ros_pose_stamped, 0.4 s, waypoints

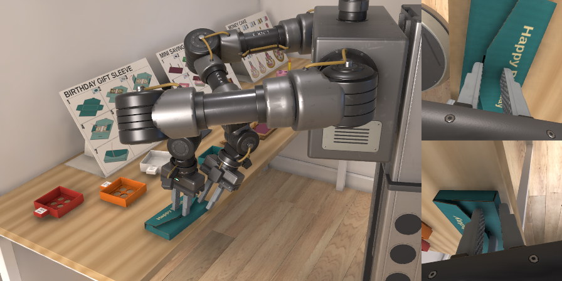R 394 48 28, 45 20 -87, -84 41 -34, 20. L 452 99 36, 13 -6 -99, 89 -43 14, 24. Base. Camera 147 1102 736, 19 -88 -43, -98 -19 -4
right_pose: {position: {x: 0.3938, y: 0.0481, z: 0.0283}, orientation: {x: -0.540, y: 0.802, z: -0.043, w: 0.253}}
right_gripper: {position: 0.0204}
left_pose: {position: {x: 0.4517, y: 0.0994, z: 0.0361}, orientation: {x: 0.844, y: 0.532, z: 0.038, w: 0.059}}
left_gripper: {position: 0.0241}
base: {forward: 0.0000, left: 0.0000, turn_left: 0.000}

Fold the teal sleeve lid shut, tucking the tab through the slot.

right_pose: {position: {x: 0.3941, y: 0.0481, z: 0.0223}, orientation: {x: -0.540, y: 0.804, z: -0.039, w: 0.246}}
right_gripper: {position: 0.0198}
left_pose: {position: {x: 0.4523, y: 0.0993, z: 0.0339}, orientation: {x: 0.845, y: 0.533, z: 0.020, w: 0.034}}
left_gripper: {position: 0.0238}
